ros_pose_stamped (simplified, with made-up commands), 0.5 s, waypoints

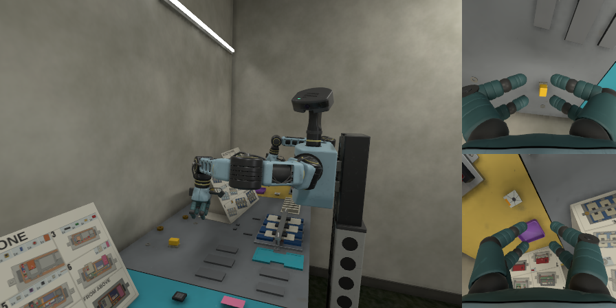R 314 -478 160, 16 -7 -98, 43 90 0, 34, tips 19 -25 131, 19 25 131, -19 25 131, -19 -25 131. L 461 265 116, 6 3 -100, -22 98 2, 29, tips 19 22 109, 19 -23 109, -19 -23 109, -19 24 110. Base. Camera 44 1127 521, 32 -94 -15, -95 -32 2
right_pose: {position: {x: 0.3137, y: -0.4782, z: 0.1601}, orientation: {x: 0.220, y: 0.972, z: -0.019, w: 0.085}}
right_gripper: {position: 0.0335}
right_thumb: {thumb_x: 0.0186, thumb_y: -0.0250, thumb_z: 0.1307}
right_index: {index_x: 0.0186, index_y: 0.0247, index_z: 0.1310}
right_middle: {middle_x: -0.0186, middle_y: 0.0249, middle_z: 0.1312}
right_ring: {ring_x: -0.0186, ring_y: -0.0252, ring_z: 0.1307}
left_pose: {position: {x: 0.4610, y: 0.2651, z: 0.1159}, orientation: {x: -0.110, y: 0.993, z: 0.011, w: 0.033}}
left_gripper: {position: 0.0293}
left_thumb: {thumb_x: 0.0186, thumb_y: 0.0221, thumb_z: 0.1091}
left_index: {index_x: 0.0186, index_y: -0.0234, index_z: 0.1094}
left_middle: {middle_x: -0.0186, middle_y: -0.0230, middle_z: 0.1093}
left_ring: {ring_x: -0.0186, ring_y: 0.0236, ring_z: 0.1096}
base: {forward: 0.0000, left: 0.0000, turn_left: 0.000}

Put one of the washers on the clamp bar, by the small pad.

right_pose: {position: {x: 0.3138, y: -0.4789, z: 0.1598}, orientation: {x: 0.220, y: 0.972, z: -0.018, w: 0.085}}
right_gripper: {position: 0.0338}
right_thumb: {thumb_x: 0.0186, thumb_y: -0.0247, thumb_z: 0.1306}
right_index: {index_x: 0.0186, index_y: 0.0244, index_z: 0.1307}
right_middle: {middle_x: -0.0186, middle_y: 0.0252, middle_z: 0.1312}
right_ring: {ring_x: -0.0186, ring_y: -0.0255, ring_z: 0.1308}
left_pose: {position: {x: 0.5814, y: 0.0892, z: 0.0803}, orientation: {x: -0.015, y: 1.000, z: 0.001, w: 0.003}}
left_gripper: {position: 0.0283}
left_thumb: {thumb_x: 0.0186, thumb_y: 0.0225, thumb_z: 0.1088}
left_index: {index_x: 0.0186, index_y: -0.0220, index_z: 0.1088}
left_middle: {middle_x: -0.0186, middle_y: -0.0225, middle_z: 0.1094}
left_ring: {ring_x: -0.0186, ring_y: 0.0225, ring_z: 0.1092}
base: {forward: 0.0001, left: 0.0000, turn_left: 0.000}
